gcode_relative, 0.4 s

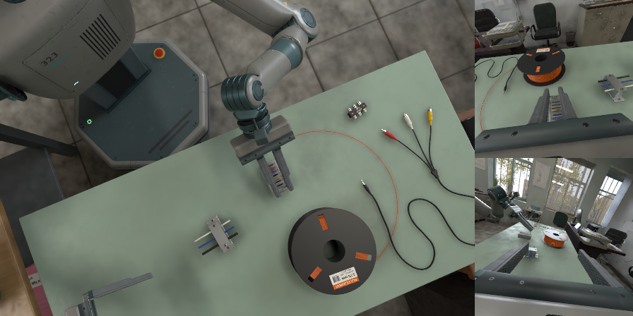R 605 -285 157, 45 88 -15, 89 -43 15, 128. L 626 90 76, 77 -26 -58, -32 -95 0, 23. Camera 563 3 953, -7 7 -99, 72 70 0

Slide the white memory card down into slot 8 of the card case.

T2 G91 G1 X0.5 Y-0.1 Z-4.9 A0.0 B0.0 C0.0 S0.3
